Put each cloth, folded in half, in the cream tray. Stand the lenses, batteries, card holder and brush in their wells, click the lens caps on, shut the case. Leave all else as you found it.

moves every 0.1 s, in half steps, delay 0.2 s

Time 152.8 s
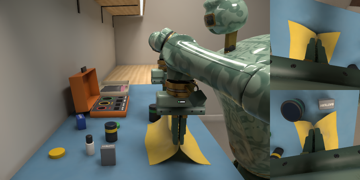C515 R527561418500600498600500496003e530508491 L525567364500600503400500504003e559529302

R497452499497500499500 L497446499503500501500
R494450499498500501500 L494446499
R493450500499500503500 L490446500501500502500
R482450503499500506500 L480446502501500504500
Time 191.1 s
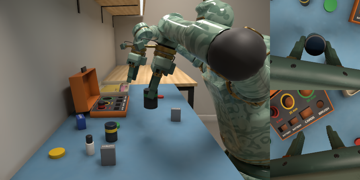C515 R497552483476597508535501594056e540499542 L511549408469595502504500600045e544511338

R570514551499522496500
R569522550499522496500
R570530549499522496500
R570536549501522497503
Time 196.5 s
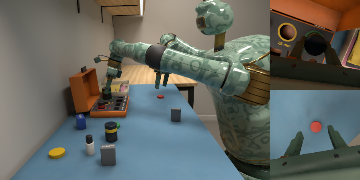C515 R533566508485598514567500574060e556507571 L463567488469595498493500600045e521519430

L500498500
L500502500
L502506499
L502508499
L502510499
L503510501
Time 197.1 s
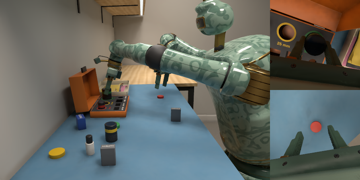C515 R533566508485598514567500574060e556507571 L463568488469595498494500600045e521520430

L502506499
L502502499
hold
hold
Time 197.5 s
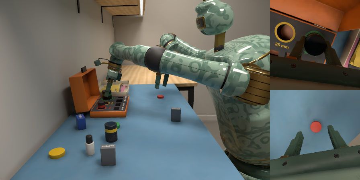C515 R533566508485598514567500574060e556507571 L463570488469595498493500600045e520521429

L502500499500500500509
hold
L502500499500500500513
hold
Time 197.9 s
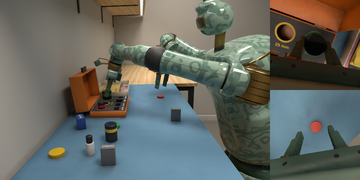C515 R533566508485598514567500574060e556507571 L463570488469595498494500600045e520521429

hold
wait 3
L504474499
L507452500
L512440496
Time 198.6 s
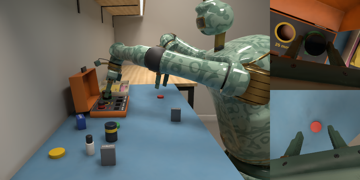C515 R533566508485598514567500574060e556507571 L463570488469595498493500600058e520521429

L516442491500500500503
L517452479
L518466463
L517474444499502498500e483478429
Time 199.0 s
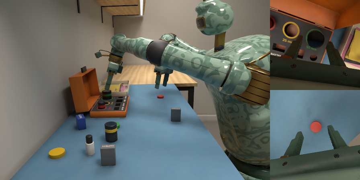C515 R533566508485598514567500574060e556507571 L465559487469595499494499600059e522515428

L517476430
L518480417500502500500
L518484407500502500500
L518486400
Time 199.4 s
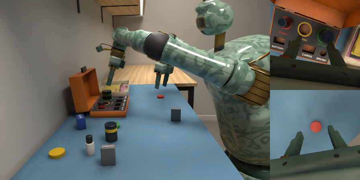C515 R533567508485598514567500574060e556507571 L468553477469595499495500600061e519509414

L517488398499502498503
L517490401
L515494402
L513498406498502497500
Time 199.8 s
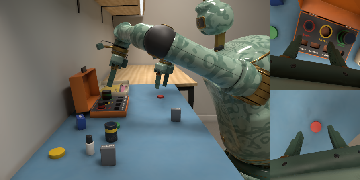C515 R533566508485598514567500574060e556507571 L472550456468595500497499600065e518505391

L512500409e520512416
L512502404499502498500
L511506397499502498500
L510508396499504498500
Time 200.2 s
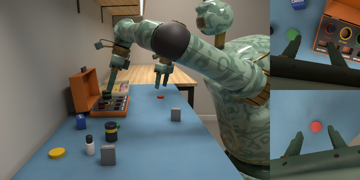C515 R533566508485598514567500574060e556507571 L475549436469595500498500600064e522506372

L510508396
L508510399499502498500
L508514407499502498500
L507518422499504498500
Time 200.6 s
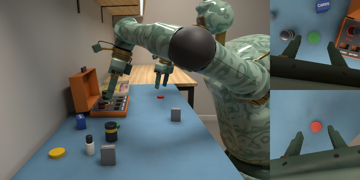C515 R533567508485598514567500574060e556507571 L477551414468595500501500600064e530510353

L506518438
L503524459500502500500
L503530476500502500500
L503536491
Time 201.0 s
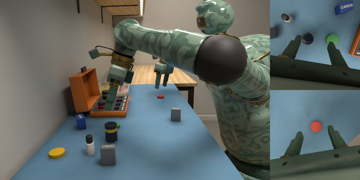C515 R533566508485598514567500574060e556507571 L478554397469595501503500600064e539515341

L501536497
L500524500
hold
L503498501
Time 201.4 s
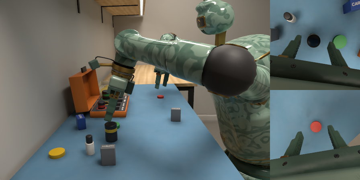C515 R533566508485598514567500574060e556507571 L478562394469595501504500600064e540519338

hold
L502500499500500500497
L500508500
L503520501500500500496
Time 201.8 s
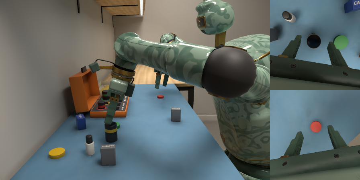C515 R533566508485598514567500574060e556507571 L478563394469595501504500600064e540519338

L503530501
L502536499
L502532499
L502520499
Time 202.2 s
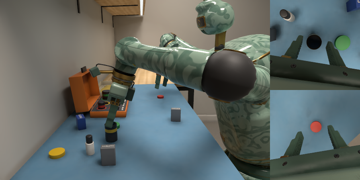C515 R533566508485598514567500574060e556507571 L478567394469595501504500600057e540521337

L503510501
L503502501
hold
hold
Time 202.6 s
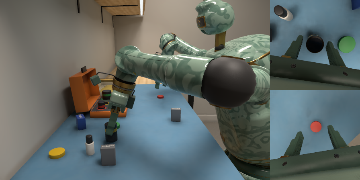C515 R533566508485598514567500574060e556507571 L479572394469595501503500600057e540523337

L502498499500502500465
hold
hold
hold
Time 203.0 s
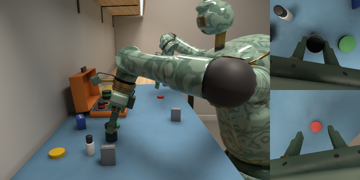C515 R533566508485598514567500574060e556507571 L479572394469595501504500600037e540523337

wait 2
L499474503
L499450506
L497436514500498500500
L495436525
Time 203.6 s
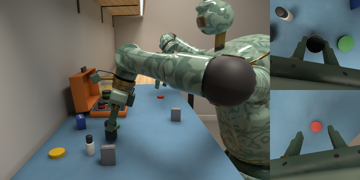C515 R533566508485598514567500574060e556507571 L478569394469595502504500600037e540523337

L492448545
L489460561498498501500
L484470579
L483474595501498502500
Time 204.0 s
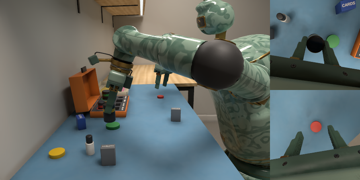C515 R533566508485598514567500574060e556507571 L477557401470595501503500600037e537516342

L481480603501498502500
L480484604501498502500
L479490600501498502500
L481494596
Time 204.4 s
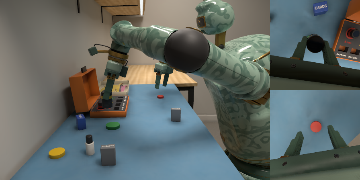C515 R533566508485598514567500574060e556507571 L473552422469595500502500600037e527510358

L480498594
L478498595
L478498595
L479498592
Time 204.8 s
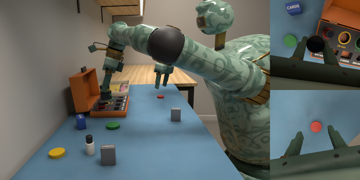C515 R533566508485598514567500574060e556507571 L468551442470595500501500600037e519508377

L482498586
L485504576
L491528560
L494554543
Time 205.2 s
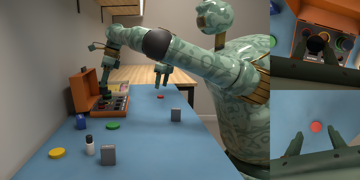C515 R533566508485598514567500574060e556507571 L464552462470595500501500600037e517508398

L496556522
L500544507
L502524499
hold
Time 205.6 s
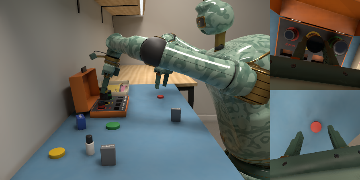C515 R533567508485598514567500574060e556507571 L462562470469595500501500600037e516513408

hold
hold
L503498498
L503500498
L502502499
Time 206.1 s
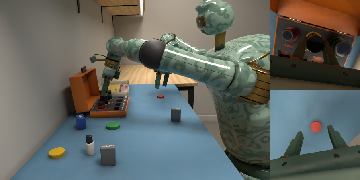C515 R533566508485598514567500574060e556507571 L462564470469595500501500600037e515515407

L502502499
hold
L502500499
L502502499
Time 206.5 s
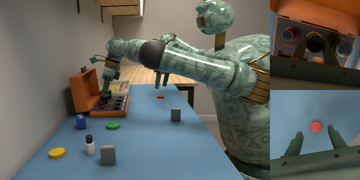C515 R533566508485598514567500574060e556507571 L462565469469595500501500600037e515515407

L502504499
L502508499
L502508499
L502504499
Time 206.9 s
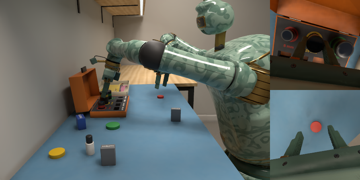C515 R533566508485598514567500574060e556507571 L462566469469595500501500600037e515516406

L503500501
hold
hold
L500500500
L500502500
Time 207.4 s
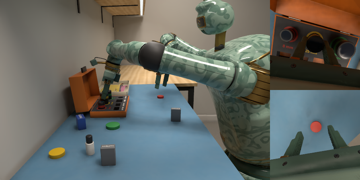C515 R533566508485598514567500574060e556507571 L463567469469595500501500600037e514517406

L502506499
L503508501
L503510501
L501510502
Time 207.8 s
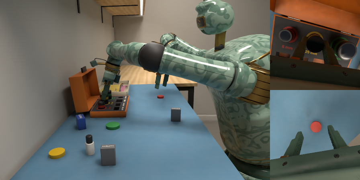C515 R533566508485598514567500574060e556507571 L462569469469595500501500600037e514517406

L500508500
L502504499
hold
hold
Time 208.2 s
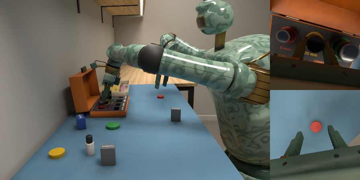C515 R533566508485598514567500574060e556507571 L462571469469595500501500600037e514519406

hold
L502500499500500500509
hold
L502500499500500500513
hold
